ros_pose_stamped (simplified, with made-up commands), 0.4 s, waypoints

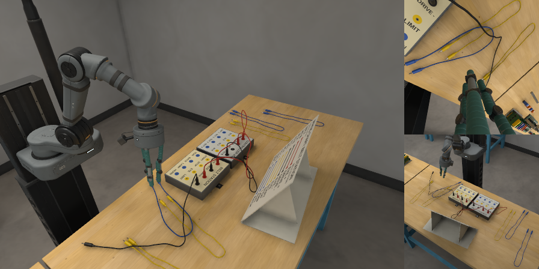R 540 112 163, 12 -21 -97, 99 1 12, 24. Base. Camera 1137 -337 832, -52 64 -56, 80 60 -5
pose: {position: {x: 0.5396, y: 0.1120, z: 0.1634}, orientation: {x: 0.704, y: 0.700, z: -0.033, w: 0.117}}
gripper: {position: 0.0241}
base: {forward: 0.0000, left: 0.0000, turn_left: 0.000}

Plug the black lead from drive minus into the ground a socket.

pose: {position: {x: 0.5187, y: -0.0203, z: 0.1015}, orientation: {x: 0.626, y: 0.773, z: -0.101, w: 0.006}}
